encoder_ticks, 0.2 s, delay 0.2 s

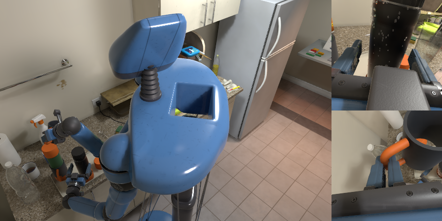R joints -38 30 127 -38 -110 -133, 551 -14 1340, 79 -12 -60, -43 -81 -40, 12. L joints -15 11 62 98 -66 -109, 501 -107 1010, 17 -99 0, -99 -17 0, 94. Torso joints 827. Base. Camera -125 657 2167, 12 -75 -65, -99 -15 0
1618,2394,3489,1618,797,538,12,1878,2172,2751,3158,1293,810,94,827,0,0,2048

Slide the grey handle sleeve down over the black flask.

1597,2329,3402,1516,806,576,0,2001,2173,2739,3140,1185,795,94,827,0,0,2048
